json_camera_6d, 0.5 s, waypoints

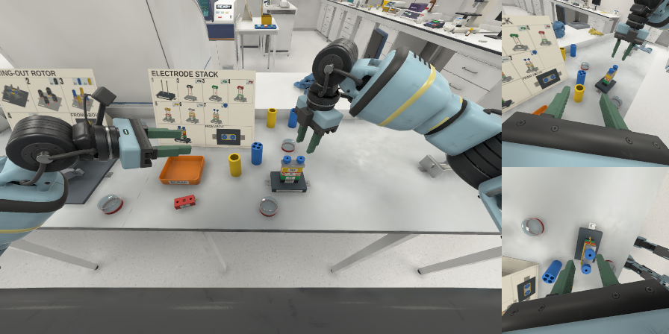R 158 -68 483, -3 65 76, 41 70 -59, 40. L -170 -62 405, 73 -12 67, 57 65 -51, 56. Base. Head 0 49. Camera 500, 0 -66 -75
{"right": {"position": [0.158, -0.068, 0.483], "rotation": [0.912, -0.293, 0.286, 0.408, 0.699, -0.587], "gripper": 0.040}, "left": {"position": [-0.170, -0.062, 0.405], "rotation": [0.375, -0.751, -0.543, 0.567, 0.650, -0.507], "gripper": 0.056}, "base": [0.000, 0.000, 0.000], "head": [0.000, 0.849]}

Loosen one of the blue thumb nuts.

{"right": {"position": [0.158, -0.063, 0.487], "rotation": [0.923, -0.291, 0.252, 0.385, 0.693, -0.609], "gripper": 0.040}, "left": {"position": [-0.218, -0.017, 0.470], "rotation": [0.405, -0.846, -0.347, 0.704, 0.531, -0.472], "gripper": 0.056}, "base": [0.000, 0.000, 0.000], "head": [0.000, 0.849]}
